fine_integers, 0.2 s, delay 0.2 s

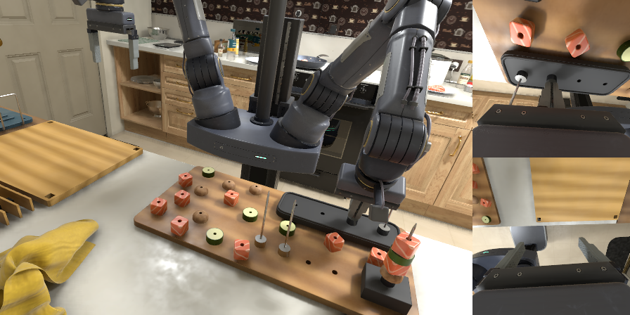R 331 -338 262, 0 0 -100, 0 -100 0, 110. L 421 331 61, -41 0 -91, 0 -100 0, 3. Base. Camera 976 228 421, -85 -26 -46, -34 94 9
33072,-33830,26217,31407,-7,-28,11000,42068,33065,6088,-30711,54,6587,288,0,0,0

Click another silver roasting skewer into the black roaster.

33078,-33828,26174,31404,-9,-36,11000,42063,33069,6121,-30687,59,6598,2388,-7,3,1
